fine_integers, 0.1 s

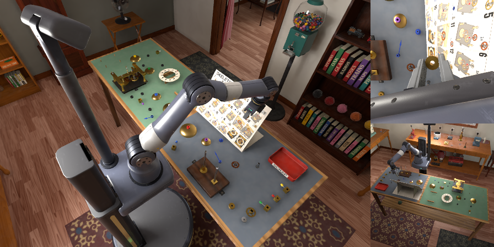R 613 -102 250, -4 24 -97, 96 27 3, 25. Base. Camera -94 -537 1099, 38 52 -77, 80 -59 -1
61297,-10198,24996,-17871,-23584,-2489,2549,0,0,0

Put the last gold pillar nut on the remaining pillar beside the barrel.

58933,-5452,24357,-16442,-24712,-2197,1762,3,2,0
